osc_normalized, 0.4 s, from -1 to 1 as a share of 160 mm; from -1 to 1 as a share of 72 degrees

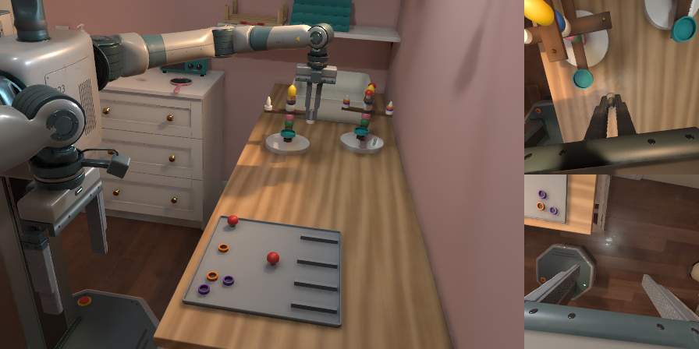R 343 -409 227, 0 0 -100, 0 -100 0, 128. L 656 512 190, -1 -1 -100, 100 5 -1, 15. Base. Camera 685 -894 698, -11 88 -47, 99 16 5

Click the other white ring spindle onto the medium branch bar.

[0.000, 0.002, 0.001, 0.000, 0.000, 0.000, -1.00, 0.001, 0.582, 0.127, -0.001, 0.000, -0.070, 1.00, 0.000, 0.000, 0.000]
